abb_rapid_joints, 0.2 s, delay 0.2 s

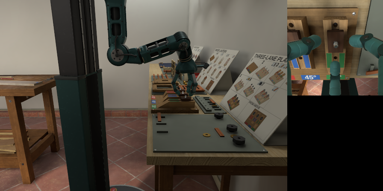R joints -10 -8 116 34 -85 124, 354 111 86, 2 0 -100, -34 -94 -1, 51, tips 0 -34 152, 30 17 152, -29 17 152. Torso joints 841. Base. Camera 356 -823 321, -21 94 -26, 98 21 -1
MoveAbsJ [-10.4,-7.5,115.9,33.5,-85.3,124.1], vmax, fine, tool0;
g_MoveTo 51.0;
Set_thumb [0.0,-33.7,152.5];
Set_index [29.5,17.0,152.1];
Set_middle [-29.0,16.8,152.4];
Set_torso [841.2];
Set_base [0.0,0.0,0.0];

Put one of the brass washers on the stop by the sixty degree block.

MoveAbsJ [-10.7,-2.0,116.7,33.7,-91.2,128.5], vmax, fine, tool0;
g_MoveTo 51.1;
Set_thumb [0.0,-34.4,152.4];
Set_index [29.2,17.4,152.2];
Set_middle [-29.2,16.7,152.3];
Set_base [-0.1,0.0,0.0];
